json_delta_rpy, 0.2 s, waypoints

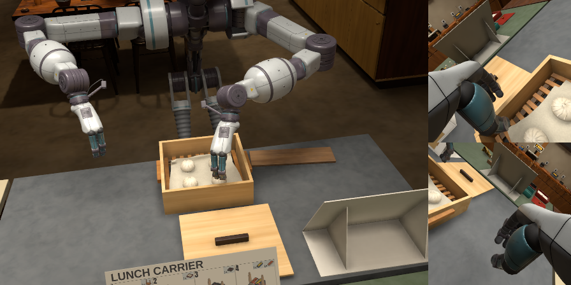R 641 -467 205, 0 0 -100, 98 20 0, 24, tips 21 35 153, 30 80 155, 6 80 154. L 804 -57 156, -2 0 -100, -92 39 2, 46, tips 21 -25 153, 30 -91 154, 6 -91 155. Base. Camera 2046 -291 1125, -82 14 -56, 20 98 -4

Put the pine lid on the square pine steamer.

{"right": {"position": {"x": 0.3, "y": -0.1, "z": -0.5}, "rotation": {"roll": 0.1, "pitch": 0.0, "yaw": 0.0}, "thumb": {"thumb_x": -0.1, "thumb_y": 0.7, "thumb_z": 0.4}, "index": {"index_x": 0.0, "index_y": -0.1, "index_z": 0.0}, "middle": {"middle_x": 0.0, "middle_y": 0.6, "middle_z": -0.2}}, "left": {"position": {"x": 55.6, "y": -3.6, "z": -1.0}, "rotation": {"roll": 0.3, "pitch": -0.7, "yaw": 5.2}, "thumb": {"thumb_x": 0.0, "thumb_y": 0.7, "thumb_z": 0.4}, "index": {"index_x": 0.1, "index_y": 0.5, "index_z": -0.5}, "middle": {"middle_x": 0.0, "middle_y": 0.1, "middle_z": -0.4}}}
